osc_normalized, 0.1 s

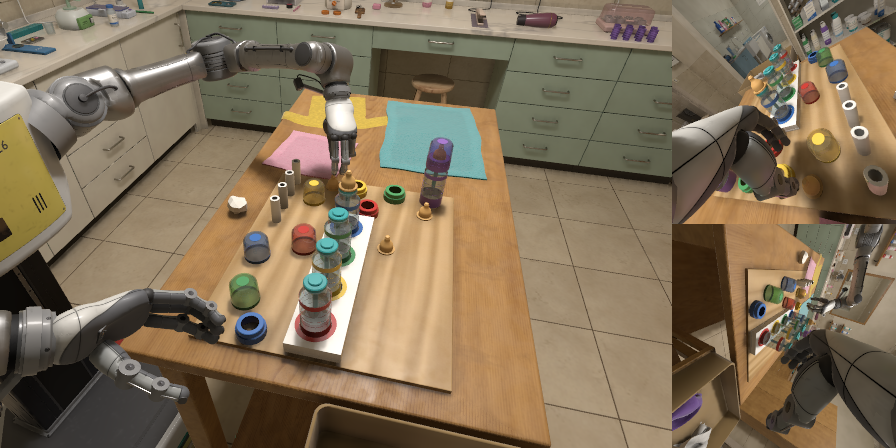R 618 -149 1053, 90 10 -42, -18 97 -16, 78, tips 11 4 134, 25 98 136, 6 98 135, -11 99 131. L 581 479 959, 0 -1 -100, -54 84 -1, 49, tips 13 -18 134, 26 -83 135, 7 -83 135, -11 -43 71. Base. Camera 858 -357 1499, -24 73 -64, 94 33 2

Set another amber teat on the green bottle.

[0.000, 0.000, 0.000, 0.000, 0.000, 0.000, -0.50, 0.000, 0.000, 0.000, 0.000, 0.000, 0.000, 0.000, 0.000, 0.000, 0.000, 0.000, 0.000, -0.015, 0.036, -0.041, 0.000, 0.000, 0.000, 0.04, 0.000, 0.000, 0.000, 0.000, 0.000, 0.000, 0.000, 0.000, 0.000, 0.000, 0.000, 0.000, 0.000, 0.000, 0.000]
